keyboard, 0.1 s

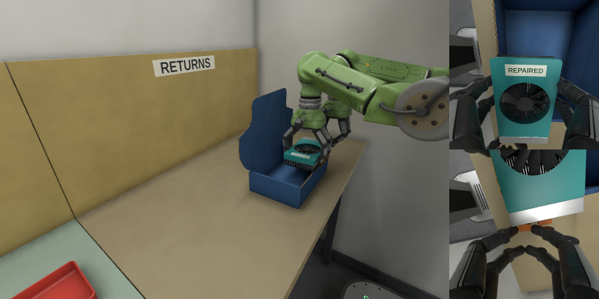R 360 311 710, 0 100 1, -63 0 77, 19, tips 19 -16 145, 18 19 146, -18 9 142, -18 -6 142. L 238 310 620, 0 100 0, -77 0 64, 89, tips 19 54 147, 18 -51 147, -18 -51 146, -18 54 147. Base. Camera 1207, -3 41 91, 100 7 0

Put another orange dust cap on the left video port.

R> d3 w4 z11 thumb 0 1 1 middle 0 0 2 ring 0 0 2 L> x15 middle 0 0 -1
